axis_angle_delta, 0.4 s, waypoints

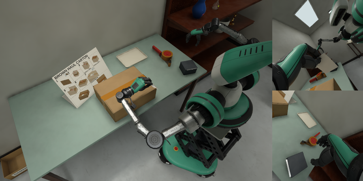R 498 -277 299, 1 0 -100, 97 26 1, 62, tips 15 8 124, 21 85 125, 4 85 125, -12 86 122, -27 88 109. L 416 262 270, -8 -86 -51, 6 50 -86, 0, tips 16 -46 123, 23 -55 125, 5 -55 125, -12 -47 119, -28 -52 109. Base. Camera -39 774 1104, 46 -39 -80, -65 -76 1

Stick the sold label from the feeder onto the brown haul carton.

right position: 0.0 0.0 0.0; gripper: 6.3; thumb: 0.0 0.0 0.0; index: 0.0 0.0 0.0; middle: 0.0 0.0 0.0; ring: 0.0 0.0 0.0; little: 0.0 0.0 0.0
left position: 0.0 0.0 0.0; thumb: 0.1 -2.6 -1.4; index: -0.4 2.1 -1.0; middle: 0.0 1.3 -0.7; ring: 0.0 0.0 0.0; little: 0.0 -0.1 -0.1
base: 6.2 6.4 1.1
